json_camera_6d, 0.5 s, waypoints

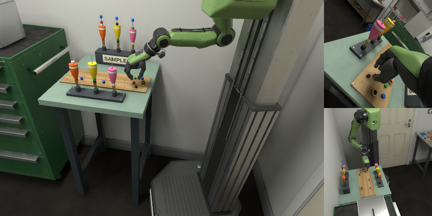R -126 -148 1016, -12 74 66, -99 -3 -14, 18, tips 15 30 124, 24 63 125, 6 64 125, -10 40 66. Base. Camera 548, 7 -81 -59
{"arm": {"position": [-0.126, -0.148, 1.016], "rotation": [0.087, 0.674, -0.734, -0.989, -0.031, -0.145], "gripper": 0.018, "thumb": [0.015, 0.030, 0.124], "index": [0.024, 0.063, 0.125], "middle": [0.006, 0.064, 0.125], "ring": [-0.010, 0.040, 0.066]}, "base": [0.000, 0.000, 0.000]}

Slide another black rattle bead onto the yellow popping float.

{"arm": {"position": [-0.118, -0.144, 1.020], "rotation": [0.094, 0.675, -0.732, -0.989, -0.024, -0.149], "gripper": 0.019, "thumb": [0.015, 0.031, 0.124], "index": [0.024, 0.064, 0.125], "middle": [0.006, 0.064, 0.125], "ring": [-0.010, 0.040, 0.066]}, "base": [0.000, 0.000, 0.000]}
